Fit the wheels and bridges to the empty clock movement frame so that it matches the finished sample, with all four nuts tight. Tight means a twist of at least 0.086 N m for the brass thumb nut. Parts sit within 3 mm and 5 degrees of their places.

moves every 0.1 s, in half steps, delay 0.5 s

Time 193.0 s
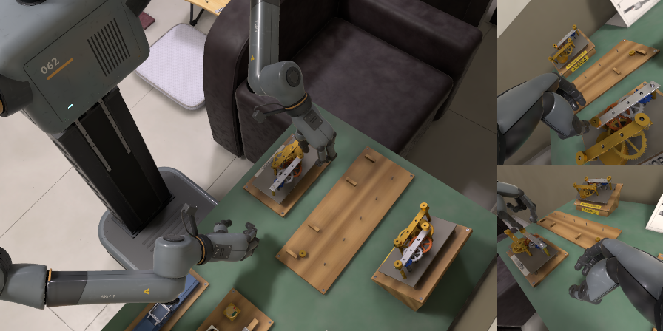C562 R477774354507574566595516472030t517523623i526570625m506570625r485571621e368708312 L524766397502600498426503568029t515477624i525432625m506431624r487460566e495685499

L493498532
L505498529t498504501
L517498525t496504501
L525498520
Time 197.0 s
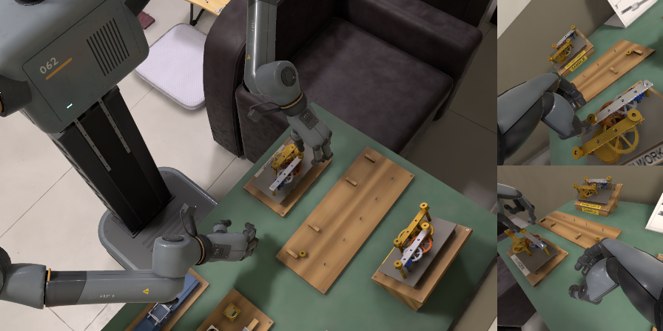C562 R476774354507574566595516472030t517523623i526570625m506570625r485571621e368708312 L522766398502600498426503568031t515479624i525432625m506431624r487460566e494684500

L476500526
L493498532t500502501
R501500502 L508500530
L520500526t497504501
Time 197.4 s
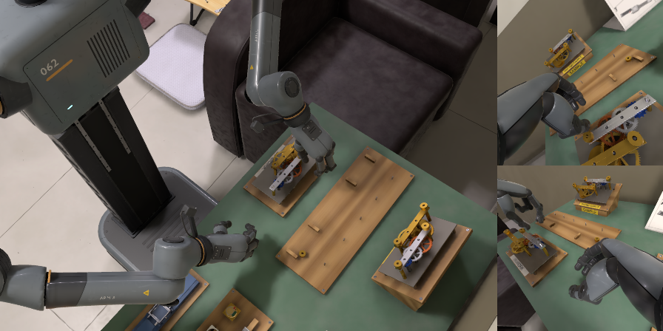C562 R476774354507574566595516472030t517523623i526570625m506570625r485571621e368708312 L521766391502600498427503568027t516475623i525432625m506431624r487460566e497688495

L527500519t495501500
L536500507t495498499
L536500491t496495499
L523502468t499495499
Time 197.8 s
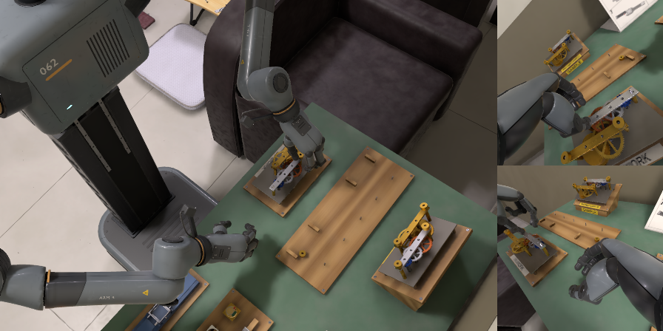C562 R476773354507574566595516472030t517523623i526570625m506570625r485571621e368708312 L516766395502600497427503568026t520474623i525432625m506431624r487460566e495687498

R498500497 L503502457t501497500
L481500467t502499500
L462500487
L463500512
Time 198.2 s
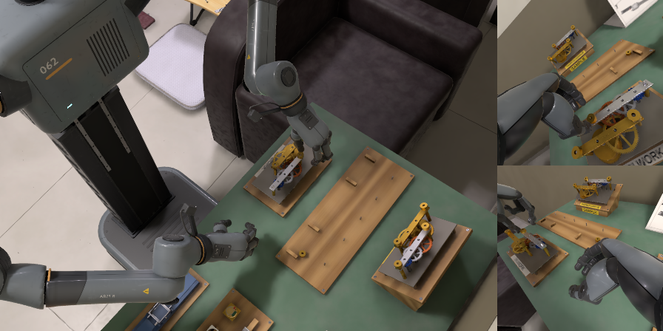C562 R476773355507574566595516472030t517523623i526570625m506570625r485571621e368708312 L522766399502600498426503568031t515478624i525432625m506431624r487460566e495684499

L477498527
L494500529
R501500502 L507500528e498472517
L518498527t497503501e503470512
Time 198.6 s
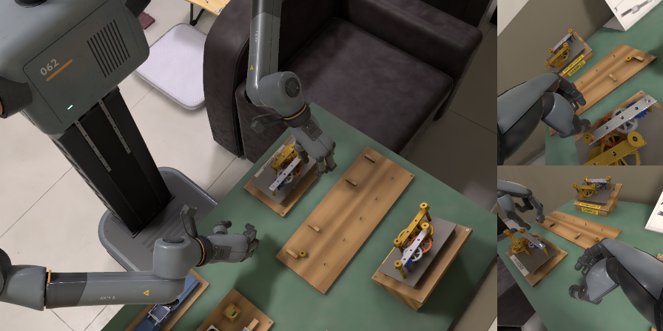C562 R476774354507574566595516472030t517523623i526570625m506570625r485571621e368708312 L521766391502600498427503568027t516475624i525432625m506431624r487460566e496689495

L527498519t495502500
L535500505t495498499
L538500489t497495499
L523502468t499495499
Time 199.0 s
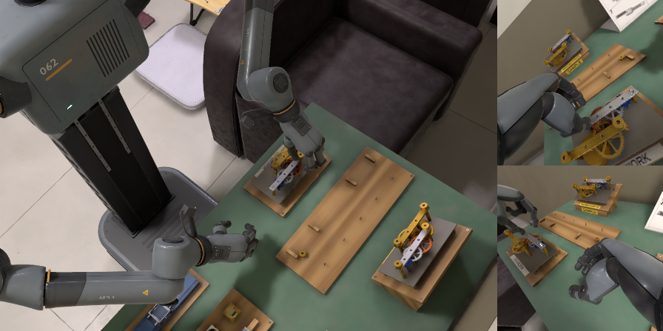C562 R476773354507574566595516472030t517523623i526570625m506570625r485571621e368708312 L516766395501600497427503568025t520473623i525432625m506431624r487460566e494688498

R498500497 L503502457t501497500
L479500468t502499500
L462500487
L464500509
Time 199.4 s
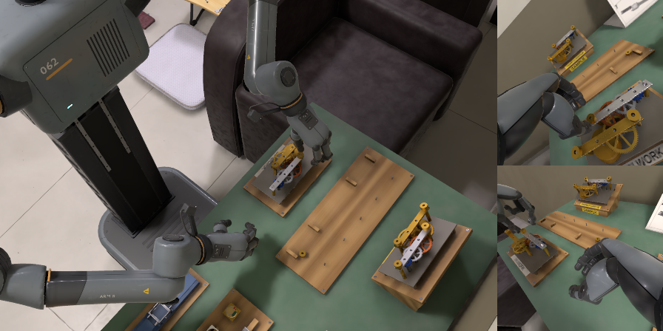C562 R476773355507574566595516472030t517523623i526570625m506570625r485571621e368708312 L522766399502600498426503568031t515479624i525432625m506431624r487460566e495684499

L478500526
L494498529
L505500529t498504501
R501500502 L518500527t496504501
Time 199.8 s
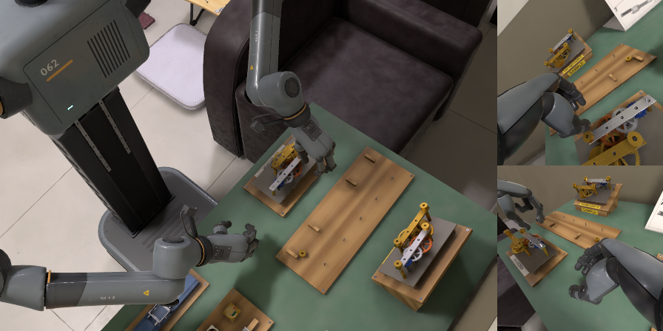C562 R476774354507574566595516472030t517523623i526570625m506570625r485571621e368708312 L521766391502600498427503568027t516475624i525432625m506431624r487460566e497689495

R502500503 L525500523t494503500
L522500515t494499499
Lt496495499
hold
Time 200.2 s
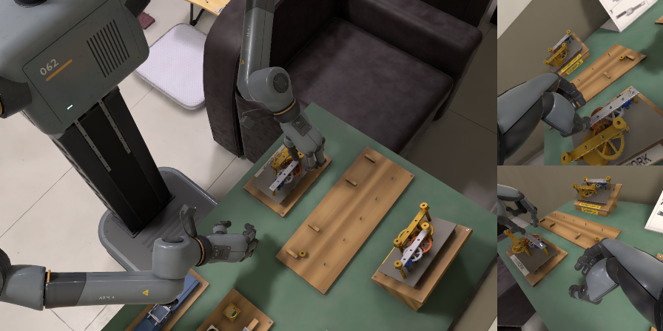C562 R476773354507574566595516472030t517523623i526570625m506570625r485571621e367708312 L517766395501600497427503568024t520472623i525432625m506431624r487460566e495688498

R498500497 L500500496t501498500
Lt502498500
Lt503498500
L500500500t504498500
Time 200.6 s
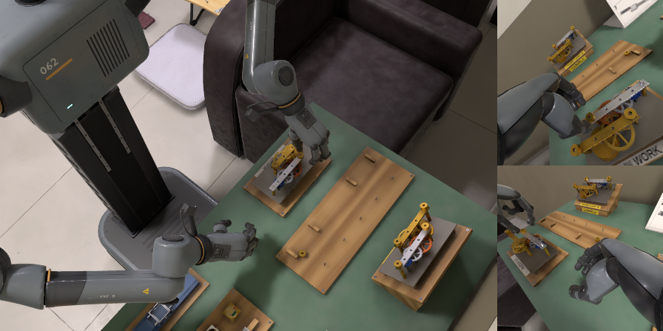C562 R476773355507574566595516472030t517523623i526570625m506570625r485571621e368708312 L520766399501600497426503568030t515478624i525432625m506431624r487460566e494684500

L501500506t504498500
L503500512t504497500
L491500512
L478500506500492500500t500496500i500503500m500503500e497502502
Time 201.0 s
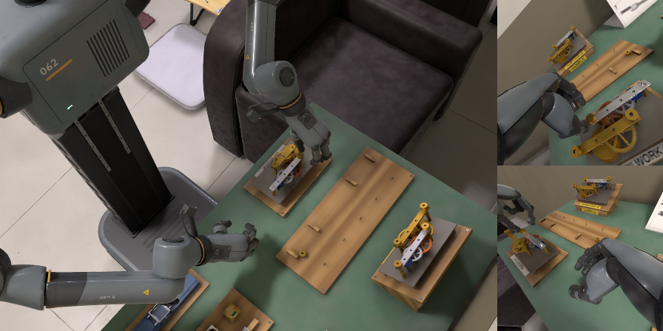C562 R476773354507574566595516472030t517523623i526570625m506570625r485571621e368708312 L520766399502600498426503568028t514476624i525432625m506431624r487460566e494684500

L474502495500456500500t499496499i500503499m500502499e492550486
L479504487500416500500t500486496i499508498m500507498r500500498e481606460
L486506487500396500500t499499500i500501500m500501500r500500501e474628436
L494504494502398499500t501491498i500504499m500504499r500500499e475616425
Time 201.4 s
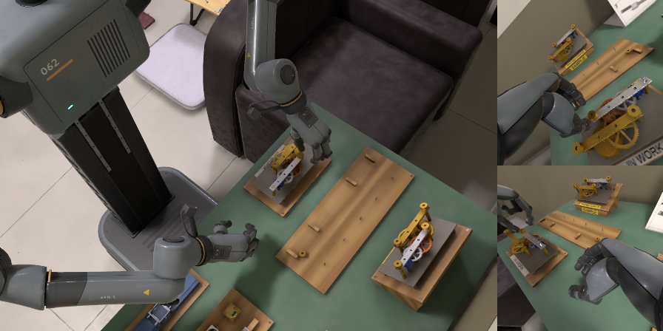C562 R476774354507574566595516472030t517523623i526570625m506570625r485571621e368708312 L520766401502600498427503568026t518474624i525432625m506431624r487460566e494683501

L498504497502434499500t502482494i499508498m500507498r500500497
L499502498502474499500t504470487i499515495m500513494r500500497
L503500501502492499500t504471486i499514495m500513494r500500497
Lt504470486i499514495m500514494r500500497
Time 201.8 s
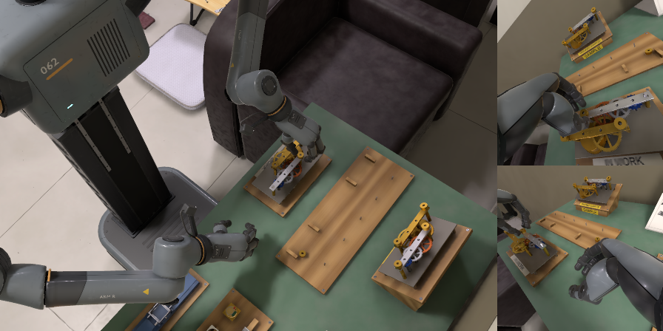C562 R476773354507575566595516472030t517523623i526570625m506570625r485571621e368708312 L516767400502600498405502533015t517468622i525437624m506436623r487460566e492693498

R501500502 L504500502502498499500i499514495m500515494
L504500502502500499500t505470485i499515494r500500497
L504500502500522500500r500500497
L505500504500546500500m500515493
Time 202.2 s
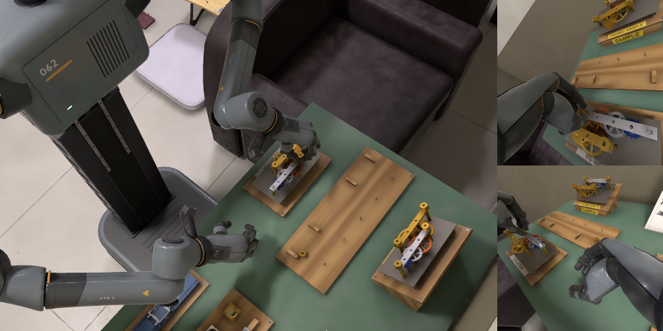C562 R476774354507574566595516472030t517523623i526570625m506570625r485571621e368708312 L515767399503600500400503493007t517463621i525441623m506439623r487460563e488709487

L505500504500558500500
R501500502 L505502504500558500500r500499499e517432541
L504500502500560500500
L503500501500560500500
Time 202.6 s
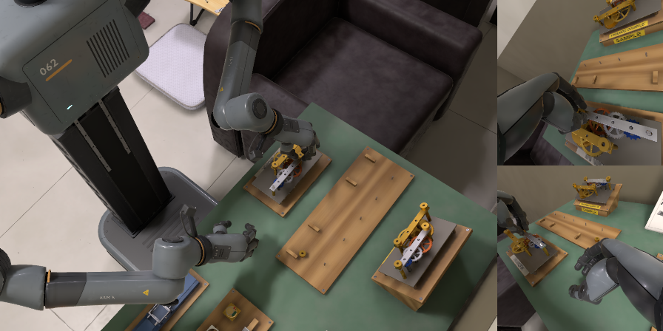C562 R476774354507574566595516472030t517523623i526570625m506570625r485571621e368708312 L515767399503600501400503494006t517463622i525442623m506439623r487460560e488710487

L504500500500560500500r500499499
L505500501500560500500
L504500500500560500500
L504500500498556501500
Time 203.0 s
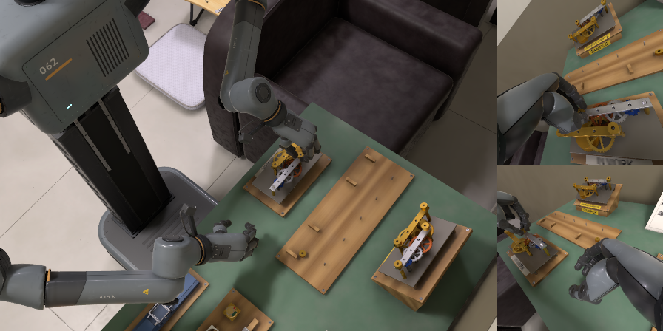C562 R476773354507574566595516472030t517523623i526570625m506570625r485571621e368708312 L515767399503600499406503534005t518463622i525442623m506440623r487459558e490699495

L504500500498536501500
hold
R499500498 Lt501469484m500512493r500499500
hold
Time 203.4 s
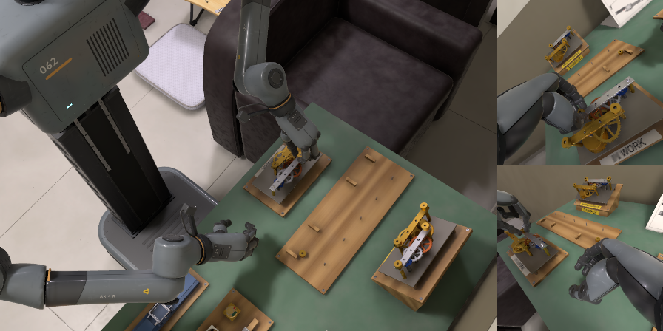C562 R476773354507574566595516472030t517523623i526570625m506570625r485571621e368708312 L514767400502600498430503571005t518463622i525442623m506440623r487458557e493686500

L503500498500498500500t500476489i499511496m500510495
L503500498500482500500t501492498i500504499m500504499
L504500495500462500500t502501500i500499500m500501500r500501500e494532497
L504500495502440499500t502501500i500498500m500500499
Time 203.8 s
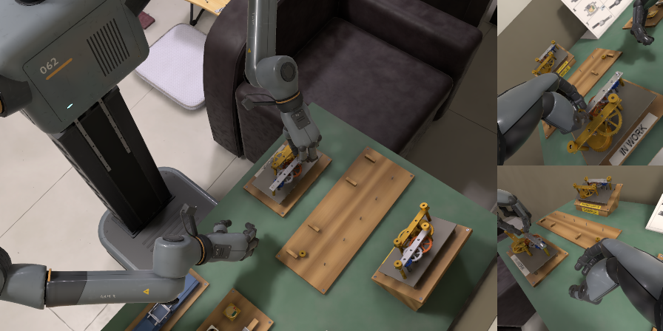C562 R476773354507574566595516472030t517523623i526570625m506570625r485571621e368708312 L515767400501600497446503584005t519463622i525442623m506441623r487458557e495678501

L502500496502428499500t501501500i500498500m500499500
L502500499500422500500t501500499i500497500m500497500e484582468
L502500499500420500500t501500499
L502500499502420499500m500499500
